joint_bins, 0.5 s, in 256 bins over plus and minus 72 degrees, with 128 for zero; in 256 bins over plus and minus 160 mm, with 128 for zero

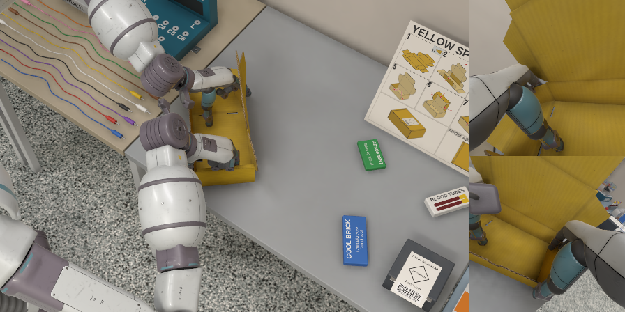R joints 71 37 -60 127 26 -102 86, 614 -62 65, -1 13 -99, 95 -31 -5, 65, tips 21 -1 153, 21 115 155, 8 54 94. L joints 107 46 -107 116 20 -69 112, 734 121 34, 25 -15 -96, -94 -27 -20, 81, tips 22 13 151, 23 -122 155, 8 -55 93. Torso joints 450. Base. Camera 326 -899 1483, 21 50 -84, 92 -39 0

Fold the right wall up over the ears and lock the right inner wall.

128 128 128 127 128 128 128 140 128 128 128 128 129 127 128 128 128 128 128 128 128 128 128 128 143 128 128 128 127 128 128 128 128 128 128 128 128 128
